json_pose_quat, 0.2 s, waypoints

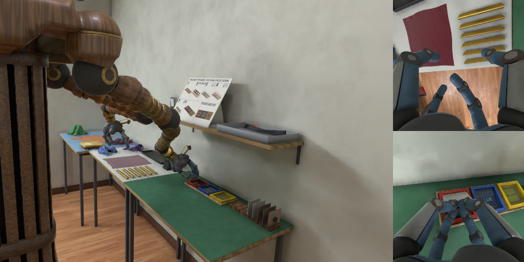R 833 143 66, 69 -33 -65, -69 -58 -43, 2, tips 0 -11 178, 11 -1 178, 0 10 178, -11 0 178. L 543 629 195, 30 17 -94, 49 -87 0, 123, tips 0 83 179, 70 0 179, 0 -60 179, 13 0 156. Base. Camera -209 -1042 627, 65 74 -17, 76 -65 5
{"right": {"position": [0.833, 0.143, 0.066], "rotation": [0.032, -0.786, 0.456, -0.418], "gripper": 0.002, "thumb": [0.000, -0.011, 0.178], "index": [0.011, -0.001, 0.178], "middle": [0.000, 0.010, 0.178], "ring": [-0.011, 0.000, 0.178]}, "left": {"position": [0.543, 0.629, 0.195], "rotation": [0.044, -0.952, -0.250, -0.169], "gripper": 0.123, "thumb": [0.000, 0.083, 0.179], "index": [0.070, 0.000, 0.179], "middle": [0.000, -0.060, 0.179], "ring": [0.013, 0.000, 0.156]}, "base": [0.000, 0.000, 0.000]}

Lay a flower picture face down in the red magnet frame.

{"right": {"position": [0.834, 0.143, 0.066], "gripper": 0.001, "thumb": [0.000, -0.012, 0.178], "middle": [0.000, 0.011, 0.178]}, "left": {"position": [0.543, 0.630, 0.194]}}
